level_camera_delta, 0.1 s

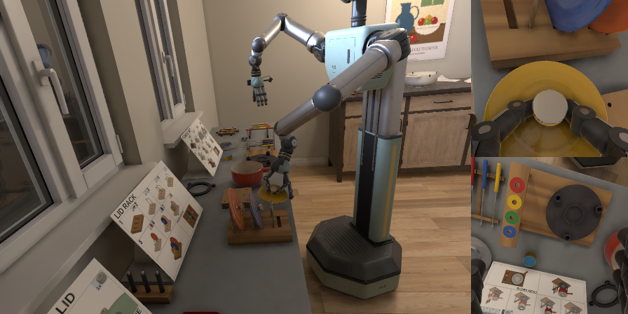R 105 309 1621, 0 100 0, 24 0 -97, 126, tips 0 -75 145, 23 74 147, 0 74 147, -23 74 147. L 106 603 1051, -42 73 -54, -90 -25 36, 14, tips 0 19 144, 23 -86 142, 0 -12 146, -23 -82 143. Base. Camera 686, -4 37 93, 99 11 0

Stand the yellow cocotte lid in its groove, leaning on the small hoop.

R500500500500500500500 L503480494513489510486t500485494i500500500m500523488r500504501 B500500500
